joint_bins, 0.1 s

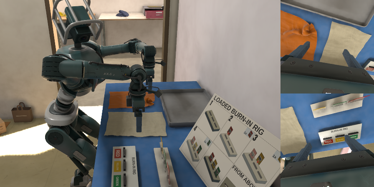R joints 18 121 -20 109 119 -82 6, 317 -484 197, 0 0 -100, 0 -100 0, 110. L joints 97 4 -82 86 -84 99 -97, 411 -64 166, 0 0 -100, 0 -100 0, 110. Torso joints 291. Base. Camera 249 -1387 742, 8 90 -42, 100 -9 0

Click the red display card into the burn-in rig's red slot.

129 128 127 128 128 128 128 255 128 128 128 128 128 128 128 255 128 130 125 127
